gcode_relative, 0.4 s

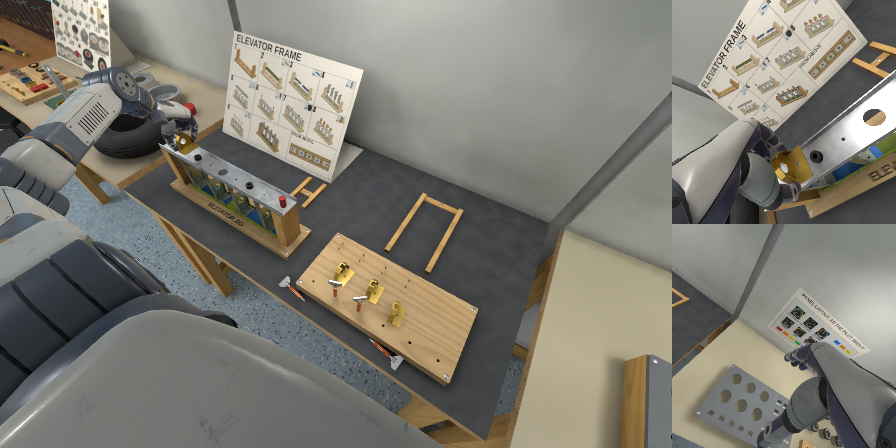R 392 -469 556, 0 0 -100, 100 0 0, 96, tips 15 -12 123, 21 106 124, 4 106 125, -13 107 122, -28 104 102. L 442 765 202, -3 18 -98, -100 -1 3, 27, tips 15 -18 124, 15 -75 125, 7 -45 63, -10 -43 56, -22 -42 51. Base. Camera 112 42 699, 51 34 -79, 56 -83 0

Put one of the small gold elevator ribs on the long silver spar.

T2 G91 G1 X1.2 Y22.9 Z-5.6 A0.0 B0.0 C0.0 S11.8
